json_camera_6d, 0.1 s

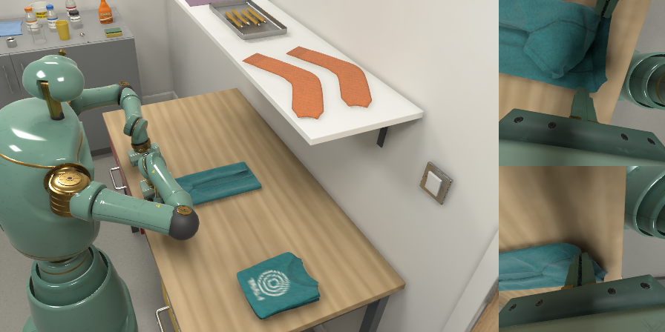R -311 121 1579, -2 58 81, -92 30 -24, 3. L -368 40 1678, 16 85 49, -90 33 -28, 0. Base. Camera 1142, 3 -78 -62
{"right": {"position": [-0.311, 0.121, 1.579], "rotation": [0.386, 0.753, -0.532, -0.922, 0.301, -0.243], "gripper": 0.003}, "left": {"position": [-0.368, 0.040, 1.678], "rotation": [0.400, 0.400, -0.825, -0.902, 0.331, -0.277], "gripper": 0.000}, "base": [0.000, 0.000, 0.000]}

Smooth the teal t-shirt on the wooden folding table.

{"right": {"position": [-0.304, 0.105, 1.570], "rotation": [0.385, 0.753, -0.534, -0.923, 0.299, -0.244], "gripper": 0.001}, "left": {"position": [-0.362, 0.025, 1.669], "rotation": [0.400, 0.400, -0.825, -0.902, 0.329, -0.279], "gripper": 0.003}, "base": [0.000, 0.000, 0.000]}
